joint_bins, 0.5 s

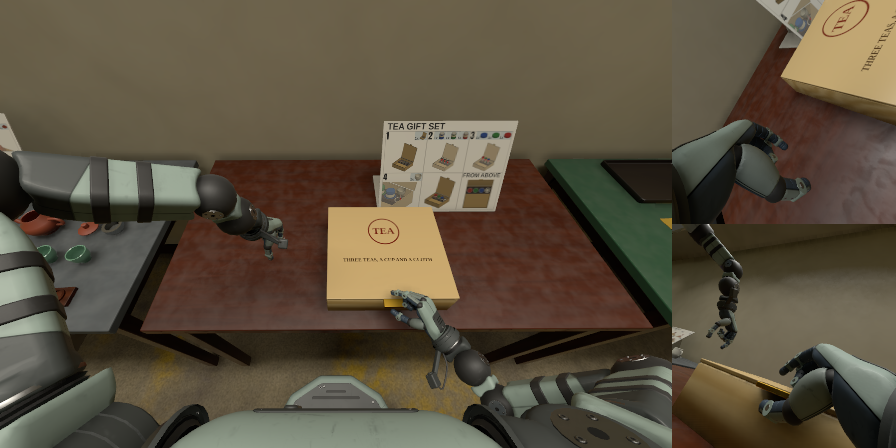R joints 36 62 59 113 -73 -21 -109, 340 -144 893, 50 77 -40, 58 5 81, 26, tips 12 13 104, 13 65 105, 5 37 62, -8 34 55. L joints 124 33 45 119 46 9 -23, 462 153 950, -22 4 -98, -95 20 22, 30, tips 13 -10 104, 13 -69 105, 5 -36 62, -8 -34 55. Torso joints 767. Base. Head 0 53. Camera 128 -1 1492, 60 0 -80, 0 -100 0

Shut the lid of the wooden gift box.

109 167 133 138 122 95 141 84 128 128 128 128 128 128 128 128 128 128 128 128 128 128 128 128 128 127 128 94 128 128 128 128 128 128 128 128 128 128 128 128 127 128 128 128 128 128
